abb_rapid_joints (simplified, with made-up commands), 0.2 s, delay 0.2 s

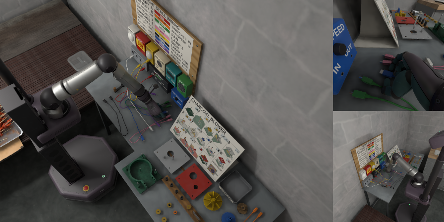R joints 13 69 -1 86 83 -41 14, 601 -273 -1, 51 -21 -83, -32 -95 5, 14, tips 17 27 107, 17 67 108, 6 44 74, -10 40 66, -21 39 59. Torso joints 754. Base. Camera 27 -1000 1634, 32 39 -87, 79 -61 1
MoveAbsJ [13.5,68.8,-1.3,86.5,82.7,-41.1,13.7], v10, fine, tool0;
g_MoveTo 13.7;
Set_thumb [16.9,26.8,106.5];
Set_index [17.4,67.4,107.9];
Set_middle [6.5,43.6,73.9];
Set_ring [-9.8,40.1,66.1];
Set_little [-21.4,39.2,59.4];
Set_torso [753.6];
Set_base [0.0,0.0,0.0];

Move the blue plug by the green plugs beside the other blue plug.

MoveAbsJ [13.4,69.0,-1.3,86.3,82.8,-41.2,13.6], v10, fine, tool0;
g_MoveTo 6.3;
Set_thumb [17.0,31.8,106.5];
Set_index [18.3,61.3,107.9];
Set_middle [6.5,43.6,74.0];
Set_ring [-9.9,40.6,65.9];
Set_little [-21.0,39.0,58.9];
